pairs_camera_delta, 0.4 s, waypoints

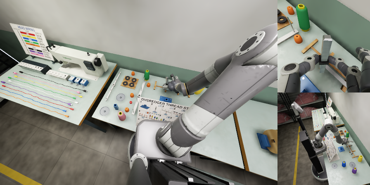R 272 -83 877, -17 -22 96, 92 -39 7, 19, tips 0 -23 175, 30 95 176, 0 19 177, -30 95 176. Base. Camera 1568, 0 -51 -86

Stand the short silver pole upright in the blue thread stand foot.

position x=+5 y=+4 z=-9 rotation rx=+7.2 ry=-14.4 rz=-12.3 grip=-15 thumb thumb_x=+0 thumb_y=+25 thumb_z=-11 index index_x=+0 index_y=+0 index_z=+0 middle middle_x=+0 middle_y=-35 middle_z=-18 ring ring_x=+0 ring_y=+0 ring_z=+0 | base forward=+0 left=+0 turn_left=+0.0
